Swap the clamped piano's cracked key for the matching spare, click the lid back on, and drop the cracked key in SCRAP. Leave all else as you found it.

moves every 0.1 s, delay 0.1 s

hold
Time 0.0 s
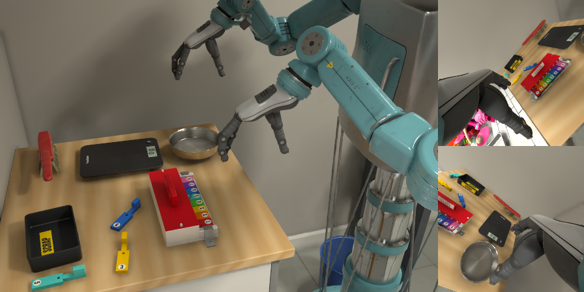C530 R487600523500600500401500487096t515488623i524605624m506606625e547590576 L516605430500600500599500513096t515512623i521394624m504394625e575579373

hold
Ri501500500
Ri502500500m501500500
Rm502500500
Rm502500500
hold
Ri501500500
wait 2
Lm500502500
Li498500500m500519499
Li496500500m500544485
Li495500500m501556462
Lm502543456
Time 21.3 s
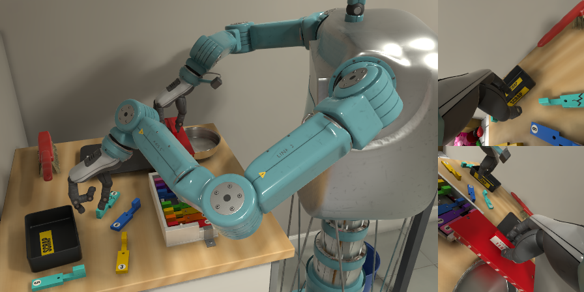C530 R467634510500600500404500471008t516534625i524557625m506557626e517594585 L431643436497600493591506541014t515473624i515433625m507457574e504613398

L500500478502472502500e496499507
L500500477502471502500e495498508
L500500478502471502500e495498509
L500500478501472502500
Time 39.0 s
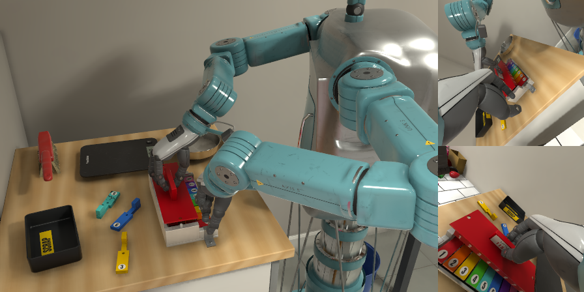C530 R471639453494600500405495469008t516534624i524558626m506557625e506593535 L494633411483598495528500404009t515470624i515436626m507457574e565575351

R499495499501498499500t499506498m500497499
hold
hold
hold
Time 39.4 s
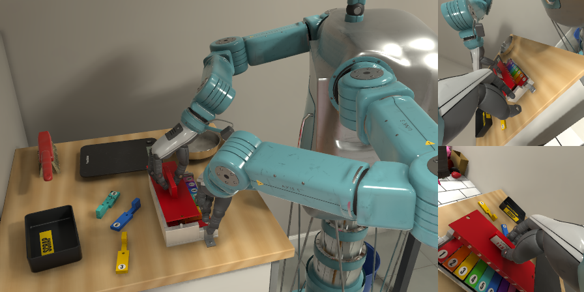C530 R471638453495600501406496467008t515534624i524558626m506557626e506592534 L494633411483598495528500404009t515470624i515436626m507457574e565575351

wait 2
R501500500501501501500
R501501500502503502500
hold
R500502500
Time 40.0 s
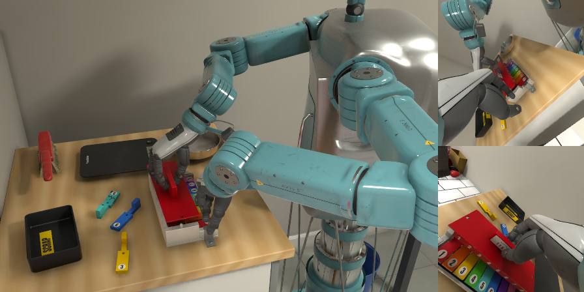C530 R471638453494600502405495469008t515534624i524558626m506557626e506592533 L494633411483598495528500404009t515470624i515436626m507457574e565575351

R500505500
R500507500
R500507500
R500507500
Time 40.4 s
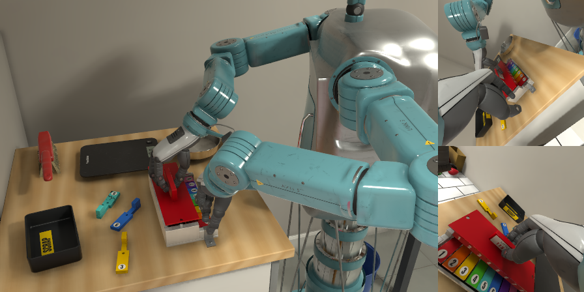C530 R471640453494600503405495469008t515534624i524558626m506557626e507593533 L494633411483598495528500404009t515470624i515436626m507457574e565575351

R500507500
R500507500
hold
hold
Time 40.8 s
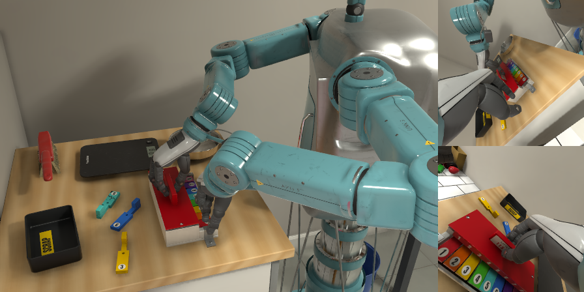C530 R471643453494600503405495469008t515534624i524558626m506557626e507595533 L494633411483598495528500404009t515470624i515436626m507457574e565575351

hold
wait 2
R500503500e500498500
R500507500
R500510500
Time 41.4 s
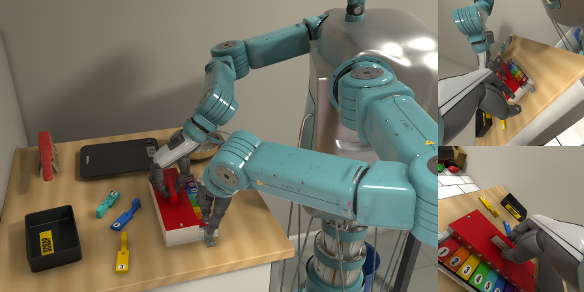C530 R471644453493600503405494469008t515534624i524557626m506557626e507594533 L494632411483598495528500404009t515470624i515436626m507457574e565575351

R500512501t501506499i500497499
R500514501
R500516501501500500500e503512500
R500516501
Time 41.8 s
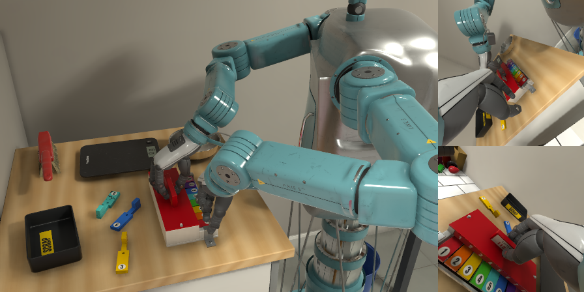C530 R471644453493600502405494469008t514534624i524557625m506557626e507595533 L494632412483598495528500404009t515470624i515436626m507457574e565574351

hold
R500511501
R500507501e502509500
R500502500
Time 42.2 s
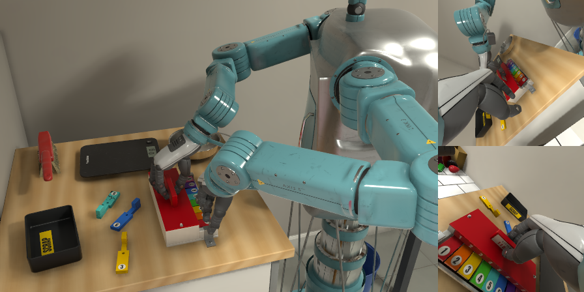C530 R471644453493600503405494469008t514535624i524558626m506557626e508596533 L494633412483598495528500404009t515470624i515436626m507457574e565575351

R500499500
R500499500
hold
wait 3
Rt500503499i499499499m500498499
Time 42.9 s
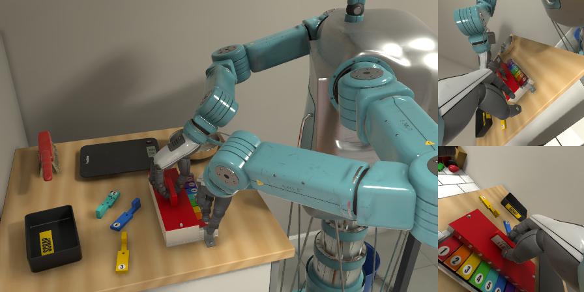C530 R471644453493600503405494469009t515534625i524558625m506558626e508597533 L494632411483598495528500404009t515470624i515436626m507457574e565575351

Rt500501500i500499500m500499500
Rt500499500i500501500m500501500
Rt500498500i500502500m500502500
Rt500498500i500503500m500503500
Rt500497500i500503500m500503500
Rt500492500i500508500m500509500
Rt501488500i500512500m500513499
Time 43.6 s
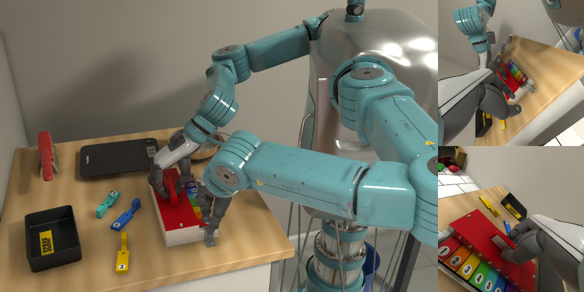C530 R471644453493600503405494469014t514532625i524561626m507561626e508597533 L494633411483598495528500404009t515470624i515436626m507457574e565575351

Rt501484500i500516500m500517499
Rt500482500i500518500m500517500
Rt500482500i500518500m500518500
Rt500484500i499514500m500514500
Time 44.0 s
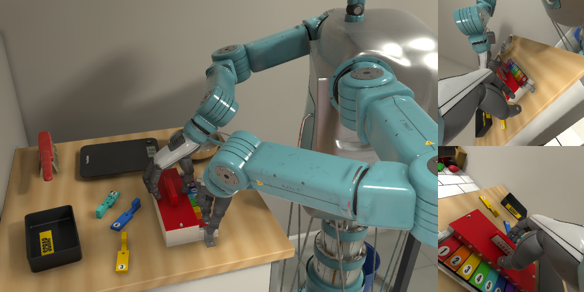C530 R471644453493600503405494469052t515513625i524581626m507581626e508597533 L494633411483598495528500404009t515470624i515436626m507457574e565575351

Rt500491499
hold
hold
hold
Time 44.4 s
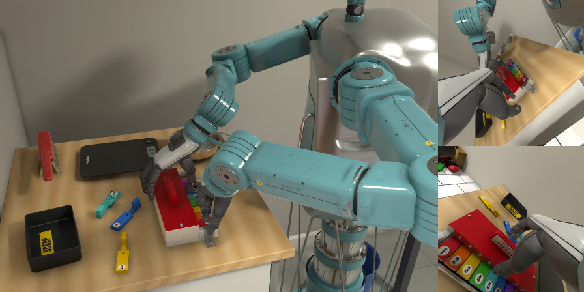C530 R471644453493600503405494469075t515501624i523591626m507592625e508597533 L494633411483598495528500404009t515470624i515436626m507457574e565575351

L495501503500498500500
L487502508500494500500
R500495500 L475503515500488500500
R500487500t500501501 L464505522500482500500
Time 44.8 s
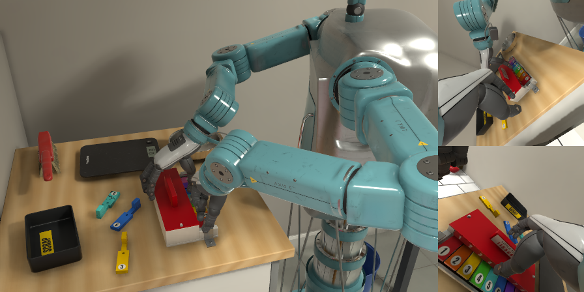C530 R472644453493600503405494469075t515501624i523591626m507592625e508597533 L490633414484598494534500406009t515470624i515436626m507457574e562575351

R501479504 L456506527500479500500
R503474511500500499500e495486511 L453506530500477500500
R507475522e492478523 L452505531500476501500
R512481536499501498500e493481537 L451505531500476501500
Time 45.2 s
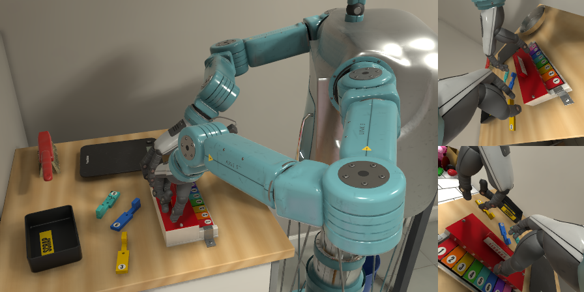C530 R473635456494600503405495469074t515502625i523591626m507592625e507594535 L472636425487599489561499421009t515470624i515436626m507457574e541579355

R515487545499501497500e497491546 L451505531500477501500
R516489548499501496500e501497548 L451506531500477501500
R516491546e503498545 L451506530500476501500
R514492540499501497500 L451506530499476501500
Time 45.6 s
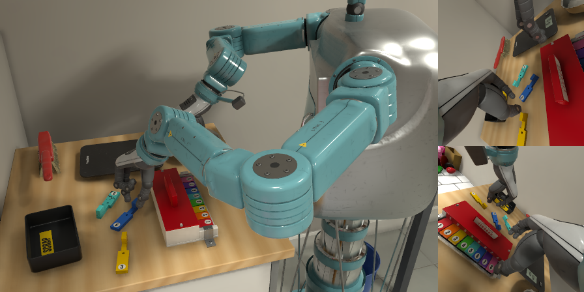C530 R478629472497600501405497470074t515502625i523591626m507592625e505588553 L454638436491599486582500442009t515470624i515436626m507457574e517584368

R511494531 L454508528499477501500
R507496520500500498500 L458512526500480501500e467507548
R505498511 L470515518500485501500
L484516508499492501500
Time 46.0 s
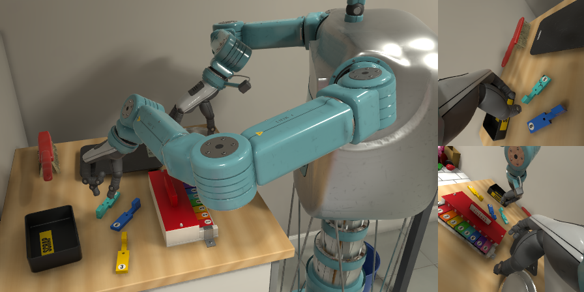C530 R483626486499600500404499471074t515502625i523591626m507592625e507588566 L433642450496599484597500474009t515470624i515436626m507457574e500589388

L495514502
L499507500
L500502499500500500500
hold
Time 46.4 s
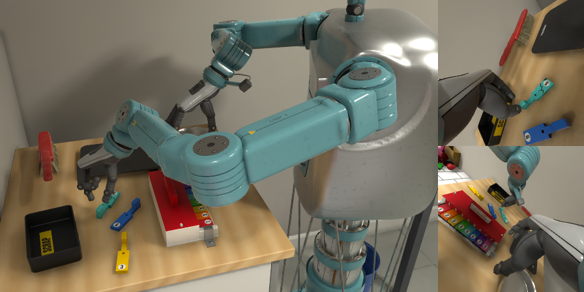C530 R484626487500600500404500471074t515502625i523591626m507592625e508588567 L431647451496598483598500479009t515470624i515436626m507457574e498591394

hold
hold
L500505500
L500511499
L500513499501499500500
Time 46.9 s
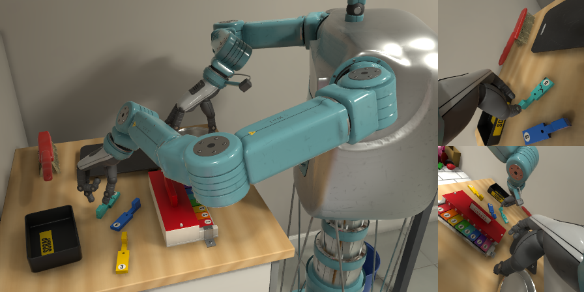C530 R484626487500600500404500471074t515502625i523591626m507592625e508588567 L431648451496598483598500479009t515470624i515436626m507457574e498592393

L500511500
L500509500500500500500
L500508500
hold
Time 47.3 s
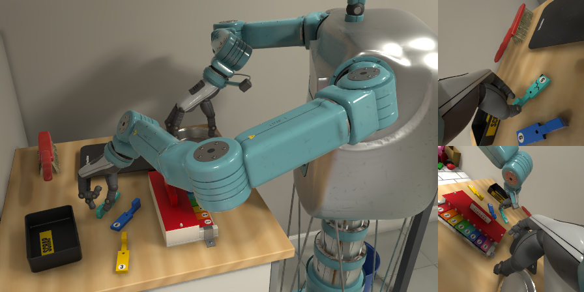C530 R484626487500600500404500471074t515502625i523591626m507592625e508588567 L431653451496599483598500479009t515470624i515436626m507457574e498594394

L500502500
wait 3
Lt500495500i500506500
hold
Li501507500
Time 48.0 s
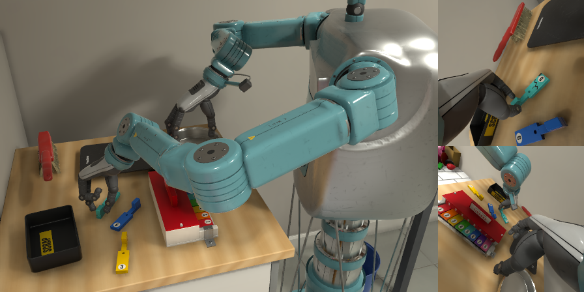C530 R484626487500600500404500471074t515502625i523591626m507592625e508588567 L431654451496599483598500479008t515470624i515437626m507457574e498595394

Lt500496500i501507500
Lt500496500
Lt500497499i500504498
Lt501495498i501506497m500500497
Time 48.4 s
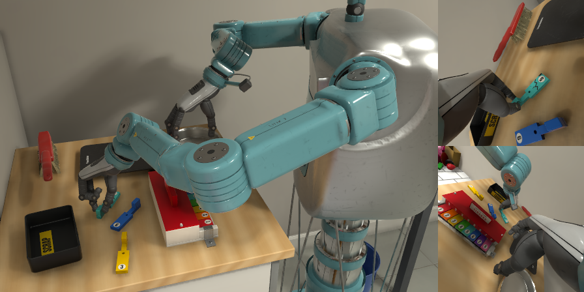C530 R484626487500600500404500471074t515502625i523591626m507592625e508588567 L431653451496599483598500479001t515466625i516443627m507457574e498595394

hold
L500497500t500492498i501508498m500500497
L501491500m500500497
L500485500
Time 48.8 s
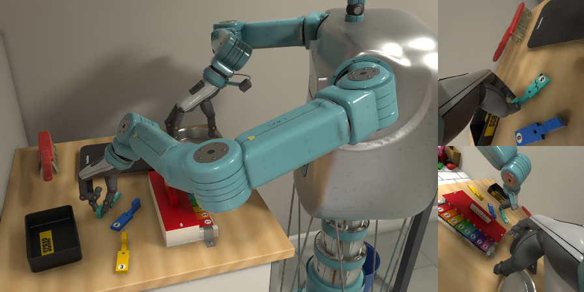C530 R484626487500600500404500471074t515502625i523591626m507592625e508588567 L431654451496599483598500479001t515466624i516444625m507457571e498594394

L500480500m500500497
L500480500
L500485500
L500491500t501493499m500499498
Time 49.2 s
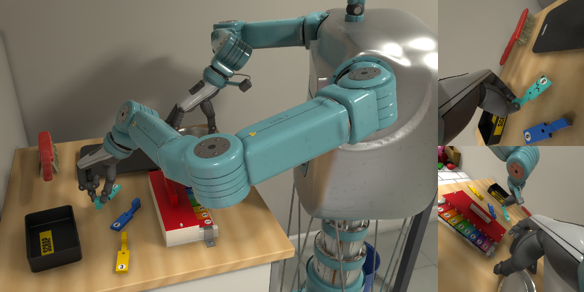C530 R484626487500600500404500471074t515502625i523591626m507592625e508588567 L431646451496599483598500479000t515465624i516444626m507456568e498591393

hold
hold
hold
hold
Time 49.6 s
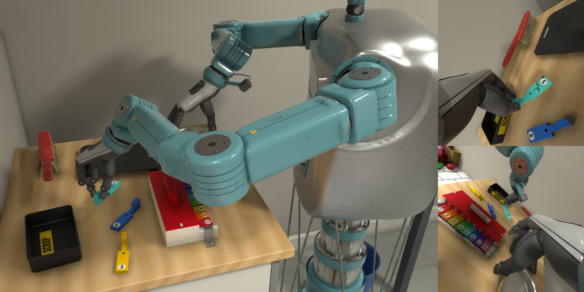C530 R484626487500600500404500471074t515502625i523591626m507592625e508588567 L431643450496599483598500479001t515465625i516444626m507455566e498591393

L500490501e499492499
L500480500
R500500500 L499471498500499500500
L497469493500496500500
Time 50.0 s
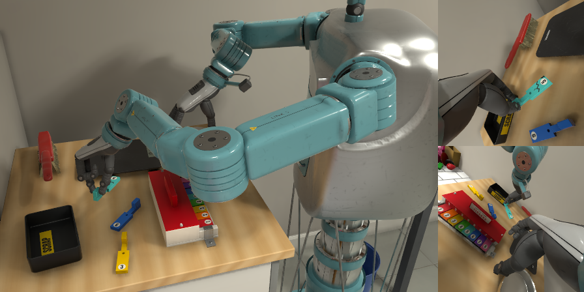C530 R483626487500600500404500471074t515502625i523591626m507592625e508588567 L431639451496599483598500479001t515465625i516444626m507455566e497588392

L489476479501487500500
L481487464502478501500t502492498
L476496455502474501500
L475501452502473501500e500497500
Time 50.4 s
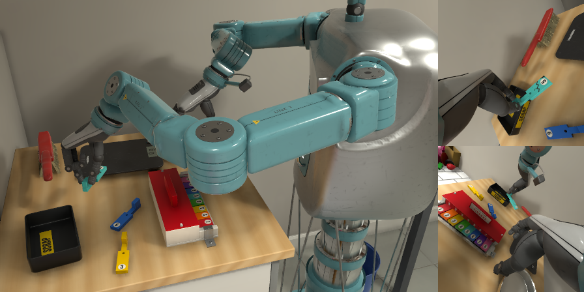C530 R484626487500600500404500471074t515502625i523591626m507592625e508588567 L426630442499599484600501497001t515465625i516444626m507455566e497584391

L476504453502473501500
L478507457502474502500
L485516471501482501500
L492524485500491501500
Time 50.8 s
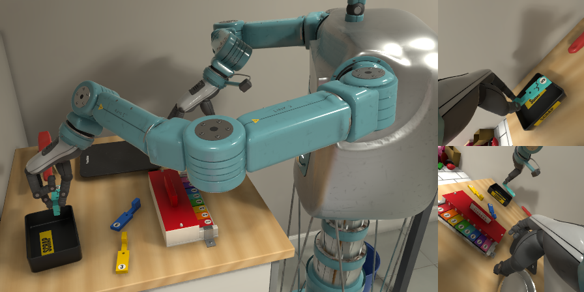C530 R484626487500600500404500471074t515502625i523591626m507592625e508588567 L416631423503599488593502536001t515465625i516444626m507455566e497584393

L497527494500496501500
L499527498
L500527500
L500526501
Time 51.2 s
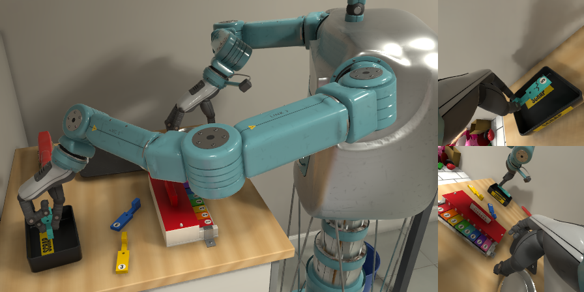C530 R484626487500600500404500471074t515502625i523591626m507592625e508588567 L414642418503599489590502544001t515465625i516444626m507455566e497589395

L500521501
L500515500e500503502
L500508500
L500502500
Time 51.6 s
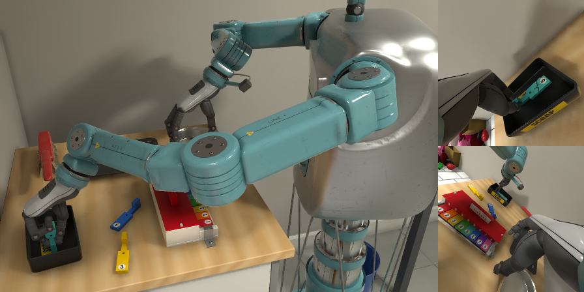C530 R483626487500600500404500471074t515502625i523591626m507592625e508588567 L414651419503599489590502544001t515465625i516444626m507455566e497593396

hold
hold
L500501500t501494498i501505498
Lt500498499i500502499
L500501500t500501500i500499500
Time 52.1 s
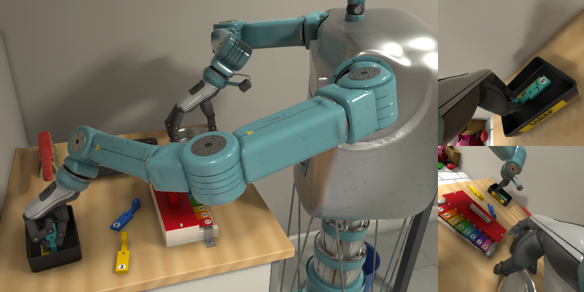C530 R483626487500600500404500471074t515502625i523591626m507592625e508588567 L414652419503599489590502544001t515465625i516444626m507455566e497593396

Lt500502500i500499500
Lt500502500i500498500
L500499500t500502500i499498500
L500490500t500505500i499494500m500500501
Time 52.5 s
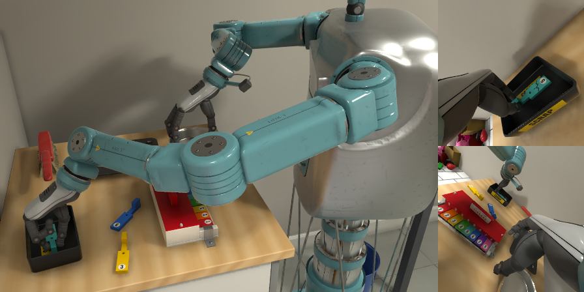C530 R483626487500600500404500471074t515502625i523591626m507592625e508588567 L414652419503599489590502544004t515467625i516442626m507455566e497593396

L500480500t500509500i499490500m500501503
L503472500t500513499i499486499m500501504
L508467500t500515499i500484499m500501504
L521466499t500516499i500483499m500501504
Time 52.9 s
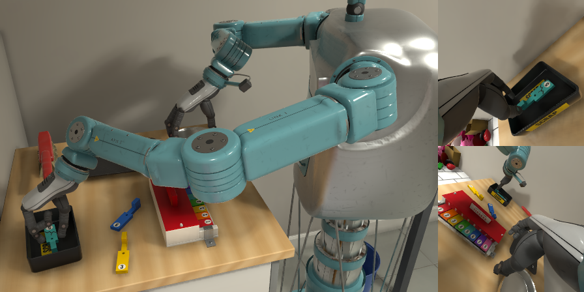C530 R483626487500600500404500471074t515502625i523591626m507592625e508588567 L414647419503599489590502544013t515473625i515435626m507456568e497590394

L533467498t500511500m499500504
L538471498e515486473
L535476499
L526484499
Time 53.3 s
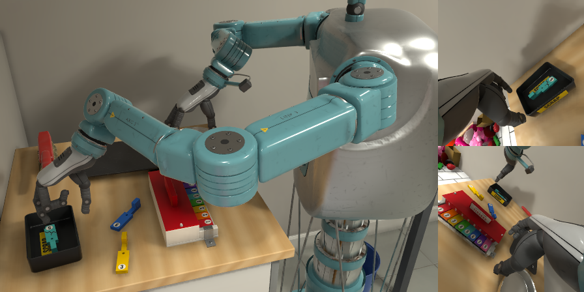C530 R484626487500600500404500471074t515502625i523591626m507592625e508588567 L426631418502599489590503544039t515490624i515416625m506457573e502584384

L515490499
L507496500
hold
hold
